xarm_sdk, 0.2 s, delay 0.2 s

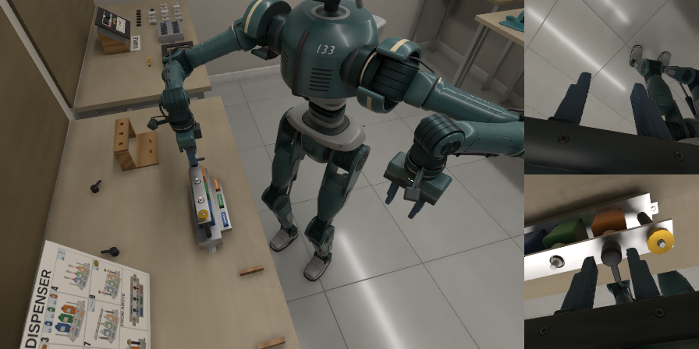R 437 -167 1001, -2 2 -100, -53 -85 -1, 34. L 260 408 1111, -1 0 -100, -1 -100 0, 46. Base. Camera 771 486 1687, -47 -48 -74, -70 71 -2
right.set_servo_cartesian([437.1, -166.7, 1000.9, -179.7, 1.5, -31.7])
right.set_gripper_position(261)
left.set_servo_cartesian([260.5, 408.2, 1110.6, 179.8, 0.3, -0.3])
left.set_gripper_position(352)
base.move(0.0, 0.0, 0.0)

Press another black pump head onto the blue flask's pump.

right.set_servo_cartesian([438.0, -166.8, 1052.2, -179.8, 1.9, -31.7])
right.set_gripper_position(354)
left.set_servo_cartesian([260.5, 408.1, 1110.3, 179.8, 0.3, -0.3])
base.move(0.2, 0.1, 0.0)
